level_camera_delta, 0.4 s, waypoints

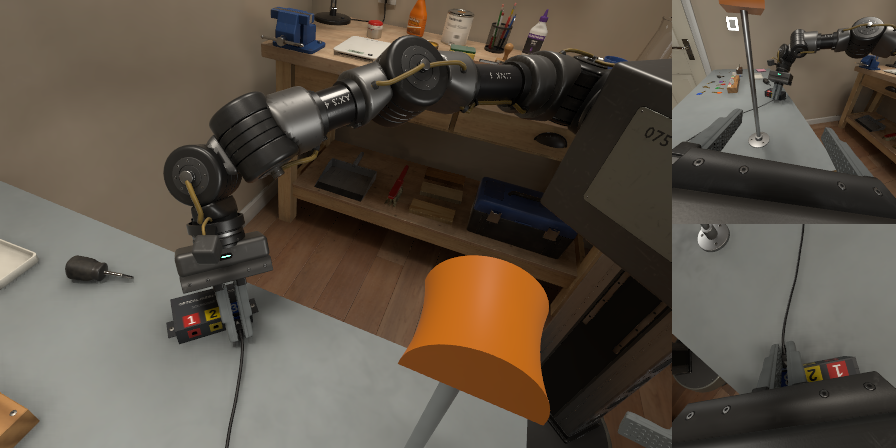R -92 449 293, 22 85 -48, -92 1 -40, 9. L 239 302 81, -77 19 61, 64 19 75, 110. Camera 471, 5 65 76, 100 -8 0

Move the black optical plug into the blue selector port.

R500499500500500500515 L500500500
